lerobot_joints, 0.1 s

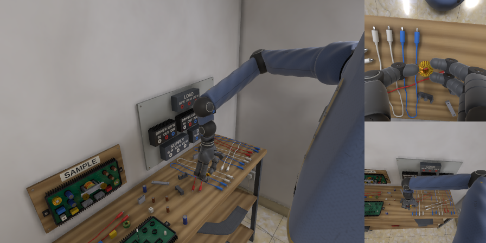R joints 85 41 -110 120 -72 -16 79, 589 -184 73, 1 -1 -100, 2 100 -1, 20, tips 0 -23 158, 15 18 160, -15 20 161. Torso joints 837. Base. Camera 113 538 750, 60 -70 -40, -77 -63 -6
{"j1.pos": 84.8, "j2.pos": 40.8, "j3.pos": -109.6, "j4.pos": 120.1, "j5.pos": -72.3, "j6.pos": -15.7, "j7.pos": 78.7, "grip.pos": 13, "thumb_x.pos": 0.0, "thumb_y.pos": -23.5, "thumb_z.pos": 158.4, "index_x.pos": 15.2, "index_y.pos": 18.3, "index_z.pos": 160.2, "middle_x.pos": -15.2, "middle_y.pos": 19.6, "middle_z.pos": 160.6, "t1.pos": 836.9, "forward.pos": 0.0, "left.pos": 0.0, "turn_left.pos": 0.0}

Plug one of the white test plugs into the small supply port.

{"j1.pos": 86.2, "j2.pos": 34.7, "j3.pos": -112.4, "j4.pos": 121.5, "j5.pos": -70.8, "j6.pos": -16.0, "j7.pos": 85.8, "grip.pos": 4, "thumb_x.pos": 0.0, "thumb_y.pos": -18.7, "thumb_z.pos": 156.5, "index_x.pos": 15.2, "index_y.pos": 14.4, "index_z.pos": 158.3, "middle_x.pos": -15.2, "middle_y.pos": 14.7, "middle_z.pos": 158.6, "t1.pos": 838.1, "forward.pos": 0.0, "left.pos": 0.0, "turn_left.pos": 0.0}
